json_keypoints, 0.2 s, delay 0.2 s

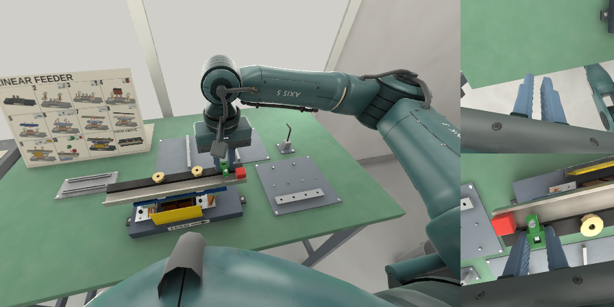R 393 -56 162, 1 0 -100, -1 100 0, 21. L 331 412 235, 0 0 -100, -43 -90 0, 11. Base. Head -11 45. Camera 109 -16 488, 69 -14 -71, -19 -98 0
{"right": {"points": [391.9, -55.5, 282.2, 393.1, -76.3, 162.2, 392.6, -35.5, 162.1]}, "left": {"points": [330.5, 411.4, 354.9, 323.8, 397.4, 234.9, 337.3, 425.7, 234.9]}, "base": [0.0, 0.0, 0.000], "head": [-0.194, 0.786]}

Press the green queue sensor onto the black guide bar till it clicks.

{"right": {"points": [393.2, -54.6, 283.2, 393.4, -83.7, 163.4, 392.6, -27.9, 162.9]}, "left": {"points": [330.6, 411.4, 354.9, 323.9, 397.3, 234.9, 337.4, 425.6, 234.9]}, "base": [0.1, -0.1, 0.000]}
